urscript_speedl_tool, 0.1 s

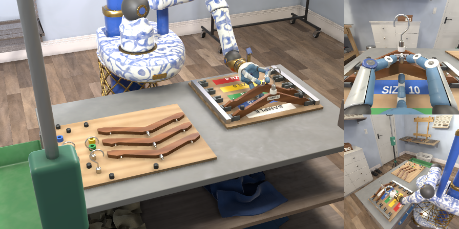R 324 831 1628, 34 -2 -94, -82 49 -30, 42, tips 0 -21 146, 18 10 146, -39 22 146. Base. Camera 921, -1 51 86, 100 2 0

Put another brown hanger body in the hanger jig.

speedl(in_tool([-0.002, -0.002, -0.058, 0.00, 0.00, 0.00]), a=5)
rq_move(179)
set_thumb([0.000, 0.000, 0.000])
set_index([0.000, 0.000, 0.000])
set_middle([0.000, 0.000, 0.000])
set_base([0.000, 0.000, 0.00])
